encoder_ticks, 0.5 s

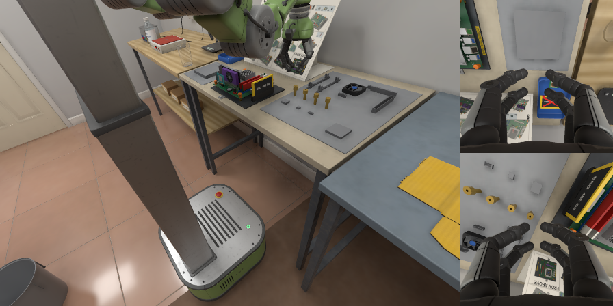R joints -19 -9 47 72 124 142 30, 468 -67 905, 0 0 -100, -39 92 0, 16, tips 18 -18 145, 18 15 145, -18 14 145, -18 -13 145. L joints 28 -11 69 52 125 141 5, 460 398 952, 0 0 -100, 4 100 0, 28, tips 18 22 146, 18 -22 147, -18 -23 147, -18 22 146. Torso joints 774. Base. Camera -132 -549 1193, 37 65 -66, 80 -59 -13
1836,1951,2586,2863,3462,3666,2387,16,18,-18,145,18,15,145,-18,14,145,-18,-13,145,2364,1917,2834,2642,3469,3656,2103,28,18,22,146,18,-22,147,-18,-23,147,-18,22,146,774,0,0,2048

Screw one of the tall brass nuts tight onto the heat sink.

1857,1969,2506,2874,3528,3570,2435,22,18,-19,147,18,19,146,-18,18,146,-18,-18,147,2364,1917,2834,2642,3469,3657,2103,28,18,22,146,18,-21,147,-18,-23,147,-18,23,146,774,0,0,2048
